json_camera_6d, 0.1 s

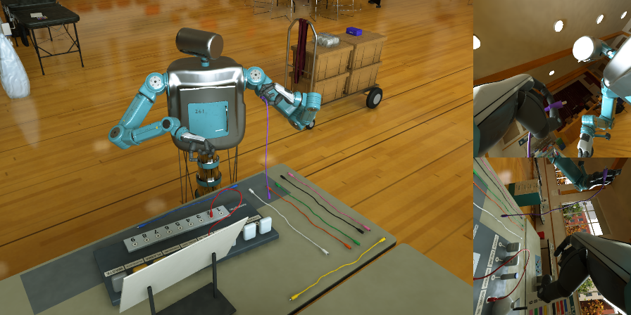R -142 12 1755, 24 95 -21, 93 -28 -23, 29, tips 16 16 107, 16 78 108, 7 44 74. L 101 -251 1754, -90 37 24, 44 76 48, 1, tips 17 -35 107, 20 -56 108, 6 -45 63. Base. Camera 1244, 0 -85 -53
{"right": {"position": [-0.142, 0.012, 1.755], "rotation": [0.276, 0.141, 0.951, 0.932, -0.283, -0.228], "gripper": 0.029, "thumb": [0.016, 0.016, 0.107], "index": [0.016, 0.078, 0.108], "middle": [0.007, 0.044, 0.074]}, "left": {"position": [0.101, -0.251, 1.754], "rotation": [0.009, -0.532, 0.846, 0.438, 0.763, 0.476], "gripper": 0.001, "thumb": [0.017, -0.035, 0.107], "index": [0.020, -0.056, 0.108], "middle": [0.006, -0.045, 0.063]}, "base": [0.000, 0.000, 0.000]}

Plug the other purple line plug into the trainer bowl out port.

{"right": {"position": [-0.090, -0.002, 1.774], "rotation": [0.143, 0.244, 0.959, 0.950, -0.305, -0.064], "gripper": 0.030, "thumb": [0.016, 0.016, 0.107], "index": [0.017, 0.078, 0.108], "middle": [0.007, 0.044, 0.074]}, "left": {"position": [0.102, -0.297, 1.725], "rotation": [0.007, -0.532, 0.847, 0.435, 0.764, 0.476], "gripper": 0.000, "thumb": [0.020, -0.041, 0.103], "index": [0.019, -0.050, 0.104], "middle": [0.006, -0.046, 0.063]}, "base": [0.000, 0.000, 0.000]}
